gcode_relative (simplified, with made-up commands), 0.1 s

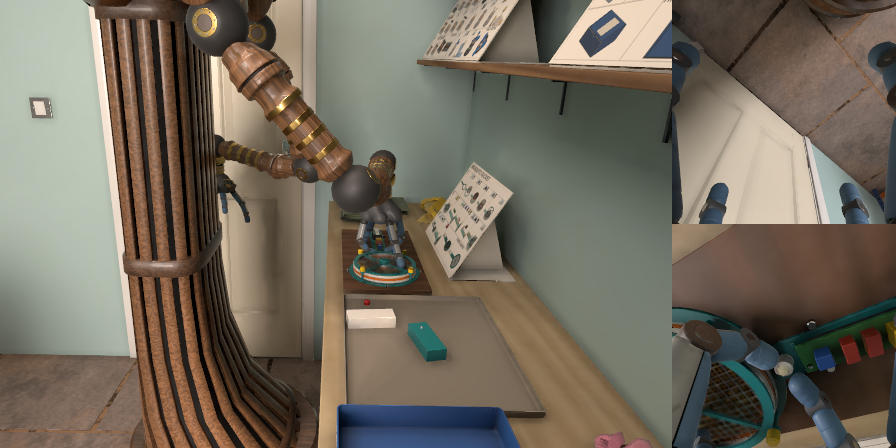R 479 117 25, 2 -8 -100, 94 34 0, 22, tips 0 -21 163, 138 0 165, 0 21 163, -138 0 164. L -117 519 0, 0 0 -100, 0 -100 0, 195, tips 0 110 179, 110 0 179, 0 -110 179, -110 0 179. Base. Camera 337 -1375 611, 0 95 -31, 100 1 2

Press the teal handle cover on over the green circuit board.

T1 G91 G1 X0.2 Y-2.1 Z9.8 A0.0 B0.0 C0.0 S21.9
